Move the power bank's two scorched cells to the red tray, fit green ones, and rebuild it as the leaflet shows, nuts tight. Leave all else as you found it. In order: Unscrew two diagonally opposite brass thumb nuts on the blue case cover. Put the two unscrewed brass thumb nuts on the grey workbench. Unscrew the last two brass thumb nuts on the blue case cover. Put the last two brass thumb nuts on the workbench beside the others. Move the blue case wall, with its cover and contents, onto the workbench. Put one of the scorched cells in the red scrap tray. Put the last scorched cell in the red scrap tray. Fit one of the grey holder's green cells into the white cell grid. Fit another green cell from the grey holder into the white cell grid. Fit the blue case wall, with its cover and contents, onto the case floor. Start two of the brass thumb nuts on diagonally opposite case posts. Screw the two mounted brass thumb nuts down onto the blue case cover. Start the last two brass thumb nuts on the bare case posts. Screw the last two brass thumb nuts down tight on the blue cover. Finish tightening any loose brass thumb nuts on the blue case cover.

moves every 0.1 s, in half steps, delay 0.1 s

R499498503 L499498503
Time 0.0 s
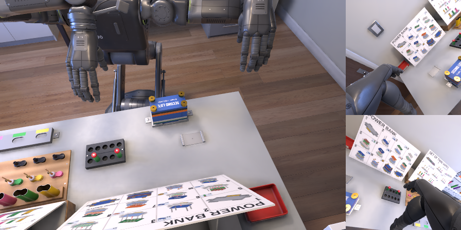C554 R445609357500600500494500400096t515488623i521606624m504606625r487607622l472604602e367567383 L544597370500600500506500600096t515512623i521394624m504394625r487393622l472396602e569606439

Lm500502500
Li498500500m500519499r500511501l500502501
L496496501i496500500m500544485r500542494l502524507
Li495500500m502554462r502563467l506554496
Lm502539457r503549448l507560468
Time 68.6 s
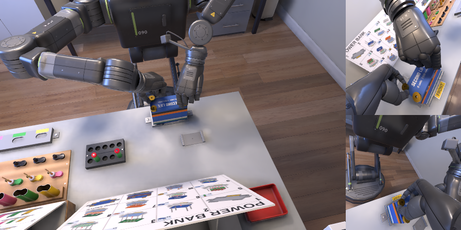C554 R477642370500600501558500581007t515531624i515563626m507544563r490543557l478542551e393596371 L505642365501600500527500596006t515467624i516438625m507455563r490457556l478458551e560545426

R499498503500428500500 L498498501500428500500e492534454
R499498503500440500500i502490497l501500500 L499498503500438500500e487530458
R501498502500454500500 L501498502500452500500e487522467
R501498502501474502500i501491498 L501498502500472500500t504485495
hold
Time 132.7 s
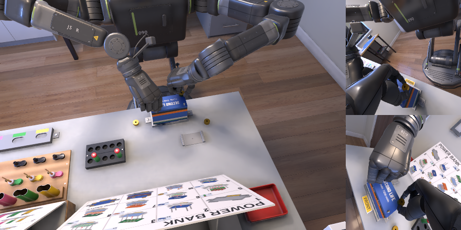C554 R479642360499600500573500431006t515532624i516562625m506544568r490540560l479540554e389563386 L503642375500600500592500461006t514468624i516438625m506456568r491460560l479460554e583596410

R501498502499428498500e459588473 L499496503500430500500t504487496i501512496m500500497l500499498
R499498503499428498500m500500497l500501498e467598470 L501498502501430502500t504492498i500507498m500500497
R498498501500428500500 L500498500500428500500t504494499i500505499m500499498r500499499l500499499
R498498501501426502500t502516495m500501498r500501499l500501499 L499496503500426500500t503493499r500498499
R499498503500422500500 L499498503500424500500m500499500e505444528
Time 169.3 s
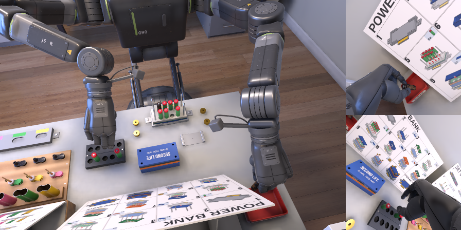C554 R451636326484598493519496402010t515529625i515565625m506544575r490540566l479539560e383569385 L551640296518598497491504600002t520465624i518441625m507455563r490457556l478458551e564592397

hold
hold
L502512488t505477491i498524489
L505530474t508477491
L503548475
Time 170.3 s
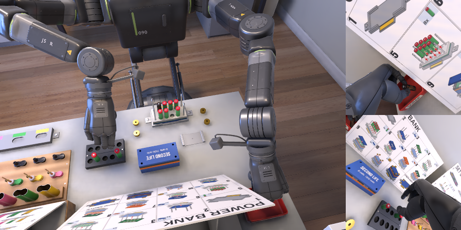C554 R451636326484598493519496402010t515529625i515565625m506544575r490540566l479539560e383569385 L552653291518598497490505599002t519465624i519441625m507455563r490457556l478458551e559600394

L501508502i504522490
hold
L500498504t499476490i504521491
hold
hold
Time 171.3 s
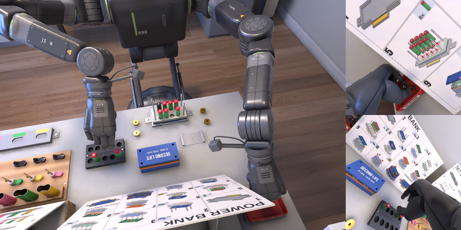C554 R451636326484598493519496402010t515529625i515565625m506544575r490540566l479539560e383569385 L552655291518598497490505599002t521465624i517441625m507455563r490457556l478458551e559601394

Lt500502500i500499500
Lt500502500i501499500
Lt500502500i500498500
Lt500502500i500497500
Lt499503500i500498500m500501502r500501502l500501501
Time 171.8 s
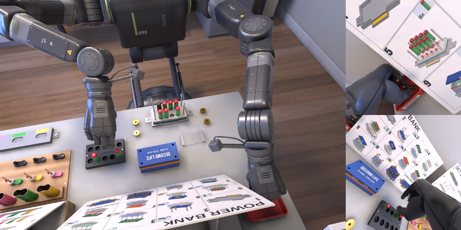C554 R451636326484598493519496402010t515529625i515565625m506544575r490540566l479539560e383569385 L552655291518598497490505599007t521468624i517438625m507455563r490457556l478458551e559601394

Lt497502500i499499500m500501506r500502504l500502504
Lt496502500i499499500m500502507r500503505l501503504
L501496502t496501500m500500503r500501506l501501505
L501494502m500500502r500500504
Lm499500502r500499503l500500503
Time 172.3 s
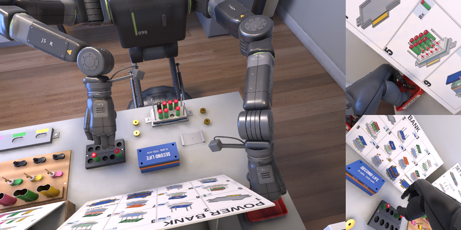C554 R451636326484598493519496402010t515529625i515565625m506544575r490540566l479539560e383569385 L552655291518598497490505599010t517471624i516435625m507457569r490460561l479461555e559601394

L500494504t499500500m499501503r500500502
L499482507m500500502l500500502
L499458509m500500502r500501501
L495440526r500501501
L491436558m500499502
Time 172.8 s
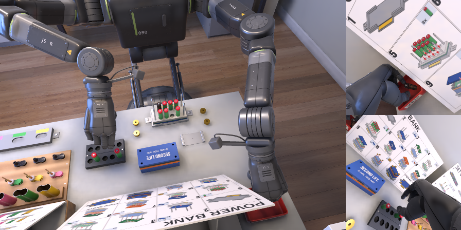C554 R451636326484598493519496402010t515529625i515565625m506544575r490540566l479539560e383569385 L552651291518598497490505599011t515472624i516435625m506458572r490459565l478461559e560599394

L484438584e570438550
L478440595501502502500
L463448597503506501500
L447464593503510501500
L429478587502514499500
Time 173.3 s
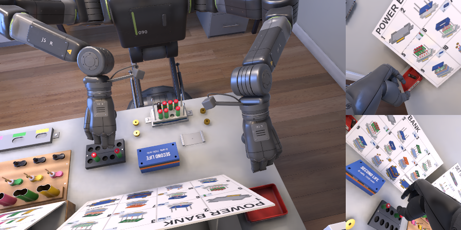C554 R451636326484598493519496402010t515529625i515565625m506544575r490540566l479539560e383569385 L547636311517598496492506600011t515472624i516435625m506457574r490460566l478461559e576585406

L419488582502516499500e512476519
L413494578503518501500e500478511
L413496578503518501500e499482507
L412500576503518501500e491486499
L411496574500520500500e485484495
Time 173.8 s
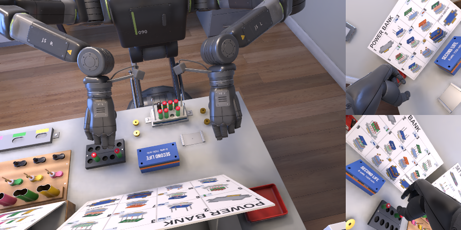C554 R451636326484598493519496402010t515529625i515565625m506544575r490540566l479539560e383569385 L526633332517598494507505600011t515472624i516435625m506457574r490460566l478461559e579579412

L412498576500520500500e483482494
L413496578502518499500
L413496578503518501500
L414496576501518502500
L414498576500518500500
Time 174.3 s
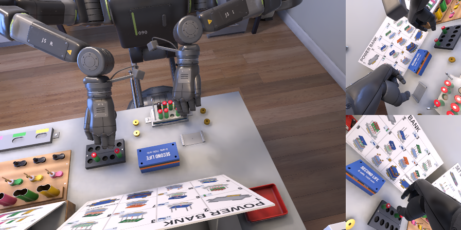C554 R451636326484598493519496402010t515529625i515565625m506544575r490540566l479539560e383569385 L503632351516598491524505597011t515472624i516435625m506457574r490460566l478461559e574574410

L412496576500520500500e449476480
L424502567502518499500
L448518547503512501500
L474524526501506502500
L493514509
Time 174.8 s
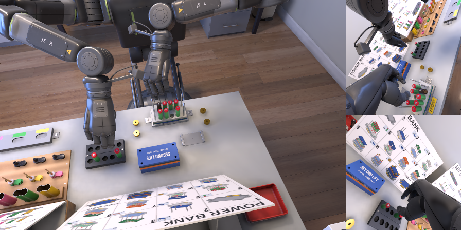C554 R450636326484598493519496402010t515529625i515565625m506544575r490540566l479539560e383569385 L483634368515598489538505592011t515472624i516435625m506457574r490460566l478461559e563570405

hold
hold
hold
hold
L501498502
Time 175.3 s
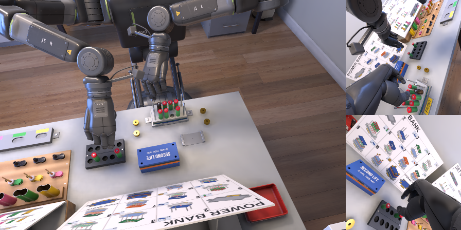C554 R450636326484598493519496402010t515529625i515565625m506544575r490540566l479539560e383569385 L482636369514598489539505592011t515472624i516435625m506457574r490460566l478461559e562571404

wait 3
L501516502
L503536503
L503546503
L503544501e493520488
L501536502
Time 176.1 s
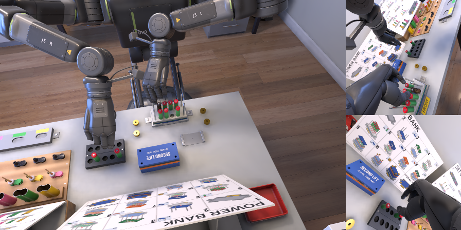C554 R450636326484598493519496402010t515529625i515565625m506544575r490540566l479539560e383569385 L482642369514598489539505592011t515472624i516435625m506457574r490460566l478461559e562575402

L501530504
L501528504
L501524502
L501514502
hold
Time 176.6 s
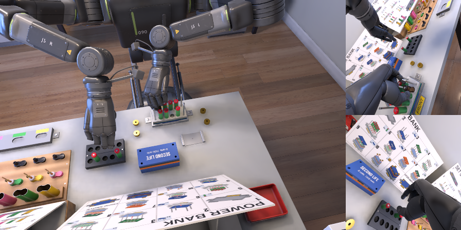C554 R450636326484598493519496402010t515529625i515565625m506544575r490540566l479539560e383569385 L482651369514598489539505592011t515472624i516435625m506457574r490460566l478461559e561580399

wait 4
L503498501
hold
L503498501
hold
hold
Lt500495500i500505500
hold
Lt500495500i500505500
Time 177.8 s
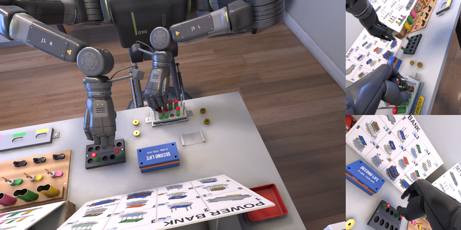C554 R450636326484598493519496402010t515529625i515565625m506544575r490540566l479539560e383569385 L482652369514598489539505592007t515469624i516437626m506457574r490460566l478461559e561580399

Lt500496500i501505500
Lt500496499i501505499
Lt501486495i502514494m500500498r500499498l501500498
L501500502t502477491i503522490m500500497r500500497
Lt503475490i504523490m500500497r500500497l501500497
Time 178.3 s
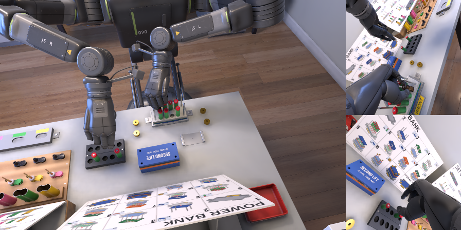C554 R450636326484598493519496402010t515529625i515565625m506544575r490540566l479539560e383569385 L482652369514598489539505592003t515466624i516441625m506457573r490460565l479461558e561580399

Lt503475490i505523490m500500497r500500497
L501498502m500500497r500500497l501500498
Lm500500497r500500497l500500498
L501500502m500500497r500500497l500500498
L501492502
L501476502m500500497r500499498l500499498
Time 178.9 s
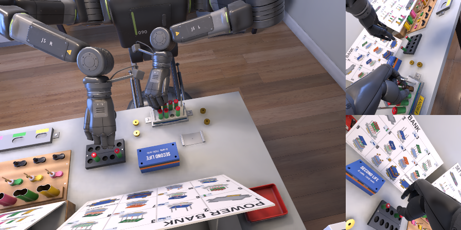C554 R450636326484598493519496402010t515529625i515565625m506544575r490540566l479539560e383569385 L482652369514598489539505592002t515466624i516441625m507456568r490460560l479461554e561580399

L501456502
L501438502m500500497r500499498l500499498e501462519
L503424501
L503412501
L517418489502498499500m500499499r499499499l500499499
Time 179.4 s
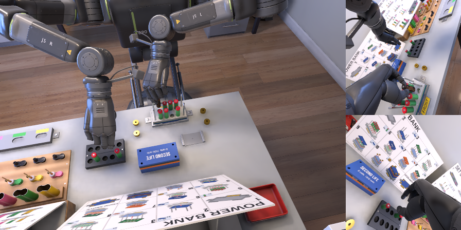C554 R450636326484598493519496402010t515529625i515565625m506544575r490540566l479539560e383569385 L482640369514598489539505592002t515466624i516441625m507456564r490459557l478459552e562573403

L540438465
L561464443500500500500
L577482428e554518526
L583492423
L582496424
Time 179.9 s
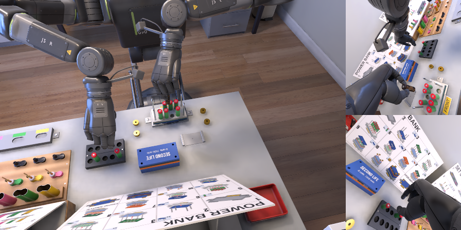C554 R451636326484598493519496402010t515529625i515565625m506544575r490540566l479539560e383569385 L494627358514598489538504592002t515466624i516441625m507455563r490458556l478458551e572571410

L580498425
L581500422500496500500
L583504421499492498500e516524502
L582508424497488499500e507520497
L580512425498484501500e501518491
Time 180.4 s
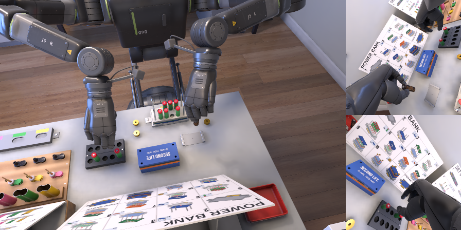C554 R451636326484598493519496402010t515529625i515565625m506544575r490540566l479539560e383569385 L515627337515598490536504593002t515466624i516441625m507455563r490458556l478458551e580579413

L577516424498480501500e495520487
L579520423499476498500e485518480
L578526426499474498500
L577524424497474499500
L577524424498474501500
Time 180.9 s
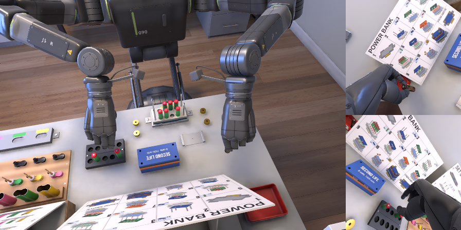C554 R451636326484598493519496402010t515529625i515565625m506544575r490540566l479539560e383569385 L536632317516598493518504598002t515466624i516441625m507455563r490458556l478458551e578584409

L575522424498474501500
L572522428497474499500
L562518439497478499500
L545514456499484498500
L527506472499490498500
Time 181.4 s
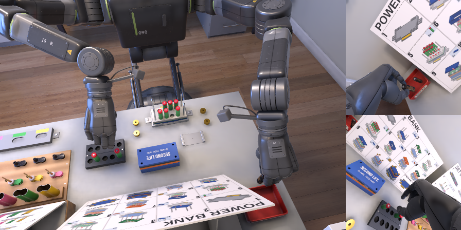C554 R451636326484598493519496402010t515529625i515565625m506544575r490540566l479539560e383569385 L556639298517598497496504600002t515466624i516441625m507455563r490458556l478458551e569592400

L516502485497494499500
L506500493
hold
hold
hold
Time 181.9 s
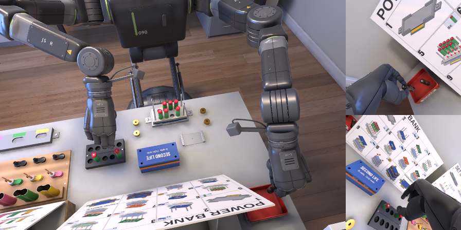C554 R451636326484598493519496402010t515529625i515565625m506544575r490540566l479539560e383569385 L560640293518598497490504599002t515466624i516441625m507455563r490458556l478458551e563595396

hold
hold
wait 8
L499516503e495502498
L497538503e499514496
L497550503e500526496
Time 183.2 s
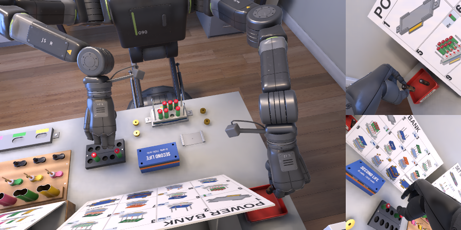C554 R451636326484598493519496402010t515529625i515565625m506544575r490540566l479539560e383569385 L560643293518598497491505599002t515466624i516441625m507455563r490458556l478458551e563594396

L501552502e499528496
L501538504
L500526504
L500516504
L501514502
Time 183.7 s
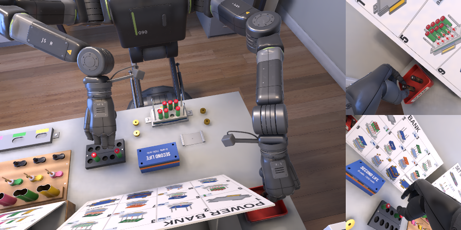C554 R451636326484598493519496402010t515529625i515565625m506544575r490540566l479539560e383569385 L560654293518598497491505599002t515466624i516441625m507455563r490458556l478458551e564599396

L501506502
hold
hold
hold
R501520502 Lt502487496i502512496r500499500
R501542504500498500500 Lt500499500i500501500r500500499
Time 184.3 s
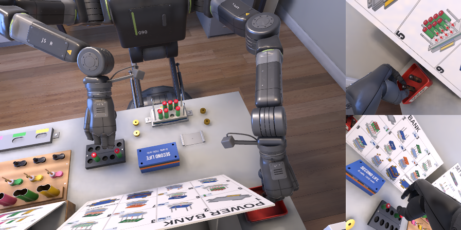C554 R451636326484598493519496402010t515529625i515565625m506544575r490540566l479539560e383569385 L560655293518598497491505599002t515466624i516441625m507455563r490458556l478458551e564601396

R501556504 L499496503t500501500i500499500r500501500
R501556502 Lt500501500i500499500r500501500
R499550503 Lt500502499i500498499
R499540503 L500490504t500502500i500498500r500499500
R499532503e497536486 L500470506t500506500i499494500m500501504r500500503l500501503
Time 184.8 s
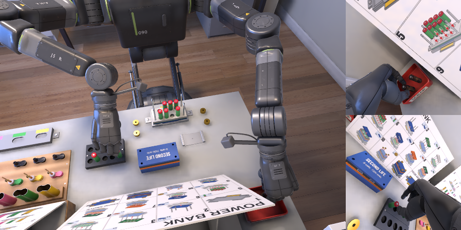C554 R451649326484598493520496402010t515529625i515565625m506544575r490540567l479539560e384575381 L560655293518598497491505599006t515468624i516439625m507455563r490459556l478458551e564600396

R501528504e497532488 L498450512r500502504
R499516503 L494440539m499501508r500501507l501502506
L487440570
R501496502 L486436588m500499504r500501503l500500503e565446554
L482440595501502502500m500500502r500500502l500500502e557446557
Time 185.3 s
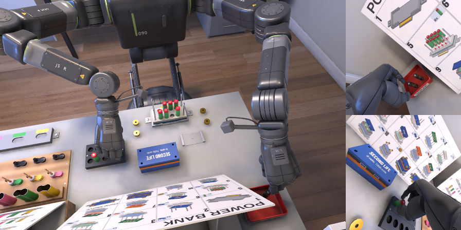C554 R451655326484598493520496402010t515529625i515565625m506544575r490540567l479539560e383580379 L559644300518598497491505599014t515474624i515432625m506457570r490460563l479461557e572593402

L481448598503506503500m500500502r500500502
L478458600504512505500m500500502
L476468602503518507500m500500502r500500501l501500501
L475472603504522509500r500500501
L475474605504524509500e549498569
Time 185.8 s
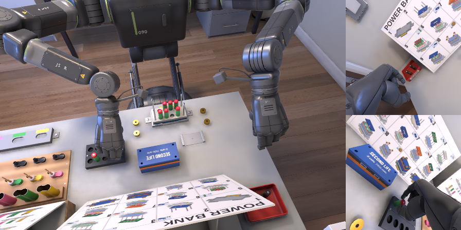C554 R451656326484598493520496402010t515529625i515565625m506544575r490540567l479539560e384580379 L553631325515599496498505600015t515474624i515432625m506457573r490460565l479461559e588583419

L473476606506524509500e542496567
L473476606506526509500e540504568
L472476606506526510500e535508566
L473478604506524510500
L474478601506524509500
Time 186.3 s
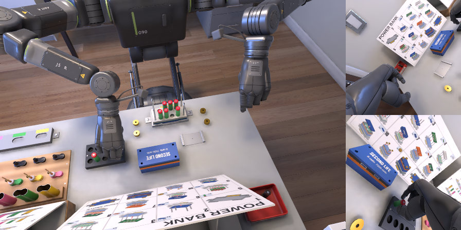C554 R451655326484598493520496402010t515529625i515565625m506544575r490540567l479539560e384580379 L546626352507600496520503598015t515474624i515432625m506457574r490460566l479461559e600584437

L478480589505522507500
L480482573505518507500
L485488549506512504500
L490492530505508502500
L494496513
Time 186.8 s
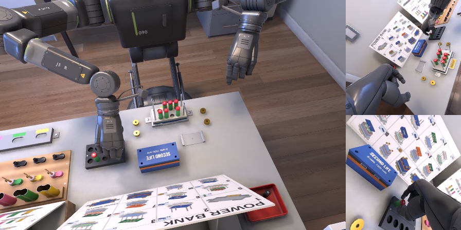C554 R451655326484598493520496402010t515529625i515565625m506544575r490540567l479539560e384580379 L541621373501600499536501593015t515474624i515432625m506457574r490460566l479461559e605587450

hold
L499498503500500500500
hold
Rt500504500i500498500
Rt500506500i500495500
Rt500506500
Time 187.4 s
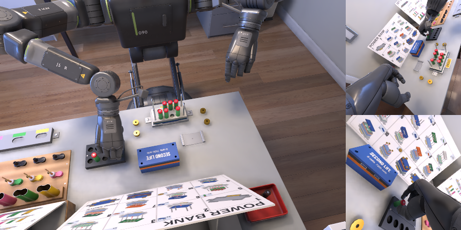C554 R451655326484598493520496402008t515531625i515564625m506543575r490540567l479539560e384581379 L540621374500600500538500593015t515474624i515432625m506457574r490460566l479461559e606588450

Rt500505500i500495500
Rt501505498i501495498m500500499r500500499
Rt502514495i503486495m500500497r500500497l500500498
Rt503523490i504478490l500500497
Rt503525490i504477490m500500497r500500497
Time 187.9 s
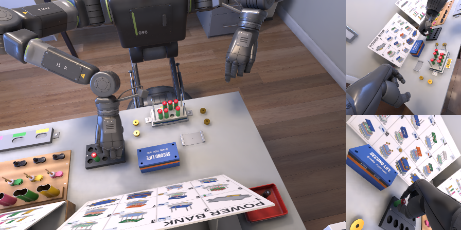C554 R451655326484598493520496402002t515535624i516560625m506544573r490540565l479539558e384580379 L541621374500600500538500593015t515474624i515432625m506457574r490460566l479461559e606588450

Ri504477490m500500497r500500497l501500497
Rm500500497r500500497
R499500503m500500497r500500497l501501498
Rm500500497r500500497l500500498
R498498501
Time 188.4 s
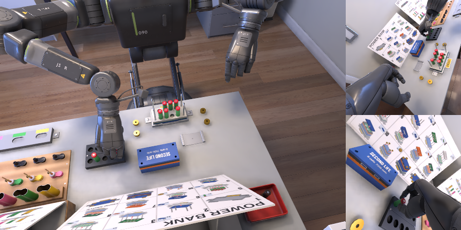C554 R451656326484598493520496402001t515536624i519560625m506544568r490540560l479540554e384581379 L540621374500600500538500593015t515474624i515432625m506457574r490460566l479461559e606588450

R498484501m500500497r500501497l500500498
R498468501t504520492i500479491m500500497l500501498
R499446503t504513496i498487495m500500497
R499430503t505510497i500490497m500501498r500501499l500501499
R501416502l500501499e497464519
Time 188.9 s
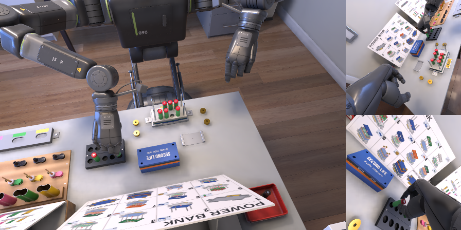C554 R451648326484598493520496402002t515535624i516560625m507544564r490541557l479540552e383578381 L540621374500600500538500593015t515474624i515432625m506457574r490460566l479461559e606588450

R501412504t501512496m500501499r500501499e497460520
R514414514498494501500i502488496r499501499l500501500e501462519
R529424529498488501500t499512496r499502499e508468514
R554456549500478500500t500513496i502487496e517474506
R574484565500472500500e527480498
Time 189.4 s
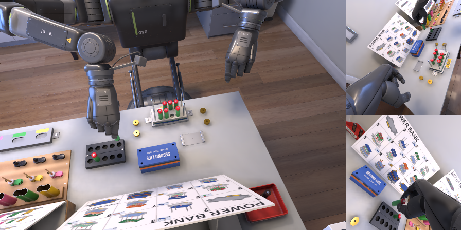C554 R455627330484598491525495403003t517535624i516561625m507545562r490543556l478542551e382569385 L540621374500600500538500593015t515474624i515432625m506457574r490460566l479461559e606588450

R584498576500468500500t500514495i502486495e535486490
R583500577500468500500e539488489
R583498577502468499500t500516494i503484494e546484490
R583500577502468499500e549486489
R584500574500468500500t500517494i503483494e554486489
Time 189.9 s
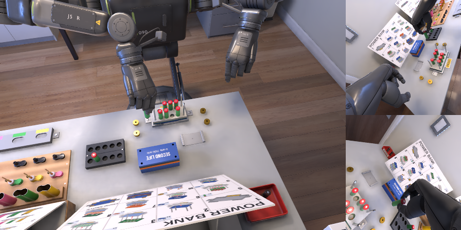C554 R478627349487598487552496415002t517535624i516560625m507545562r490543556l478542551e392564384 L541621374500600500538500593015t515474624i515432625m506457574r490460566l479461559e606587450

R581504573500468500500t500518493i503482493e556490488
R562518559502474499500i503481493e549502487
R540536540501482497500t500520492i503480492e537512485
R519544520t501521492i504478491
R503538507
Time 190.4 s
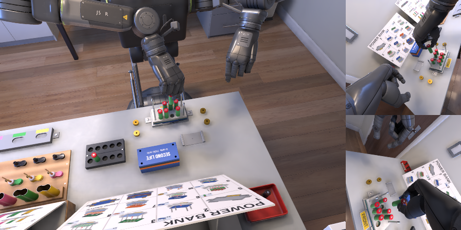C554 R495633364490598484570496428002t516536624i516560625m507545562r490543556l478542551e405563381 L541621374500600500538500593015t515474624i515432625m506457574r490460566l479461559e606588450

R496522501500500500500t501522491i502477490
R496506501t505522491
Rt509517494i494483492
Rt513517494i495482492
R498498501t514518493
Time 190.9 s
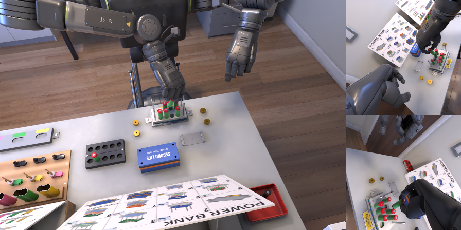C554 R495637364490598484570495428000t508537623i519559625m507545562r490543556l478542551e407566379 L541621374500600500538500593015t515474624i515432625m506457574r490460566l479461559e606588450

Rt513521492i501482492
Rt509522491i501481492
Rt505523491
Rt500522491
Rt498522491i503480491
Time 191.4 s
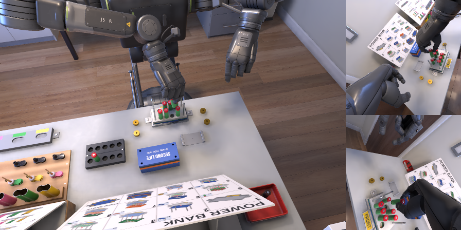C554 R495637364490598484570496428002t522535624i517559625m507545562r490543556l478542551e407566379 L541621374500600500538500593015t515474624i515432625m506457574r490460566l479461559e606588450

hold
Rt498523491i503478491
Ri503477490
Rt499523490i499476489
R496498501t505523490
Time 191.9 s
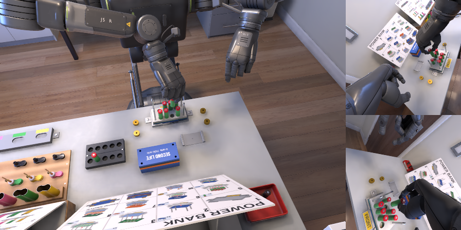C554 R495637364490598484570496428002t515536624i517560625m507545562r490543556l478542551e407566379 L541621374500600500538500593015t515474624i515432625m506457574r490460566l479461559e606588450

Rt505517494i503484494
Ri501483493
Rt502517494i501482493
hold
Rt500518493
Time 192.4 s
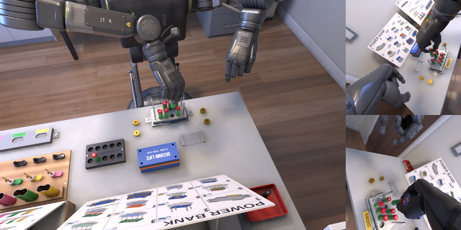C554 R494637364490598484570495428002t519535624i516560625m507545562r490543556l478542551e407566379 L541621374500600500538500593015t515474624i515432625m506457574r490460566l479461559e606588450

R496506501496500501500t499519493i503481493
R494522502491500504500i503481492
R493536505490500506500t500520492i504480492
R495540504
R499540503t500521492i504479491
